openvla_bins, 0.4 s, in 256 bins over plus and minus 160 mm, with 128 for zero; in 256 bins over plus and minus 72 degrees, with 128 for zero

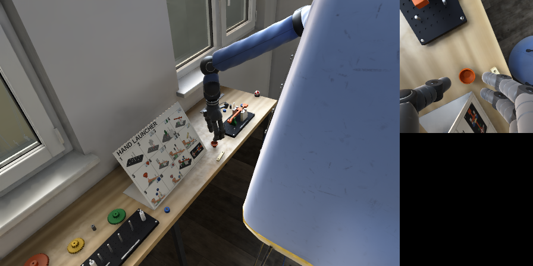R 74 1 1371, 8 78 62, 40 54 -74, 52, tips 0 -38 177, 15 36 178, -15 36 178. Base. Camera 1701, -8 -78 -62

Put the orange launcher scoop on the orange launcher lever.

127 147 142 128 128 128 87 128 128 128 128 128 128 128 128 128 128 128 128
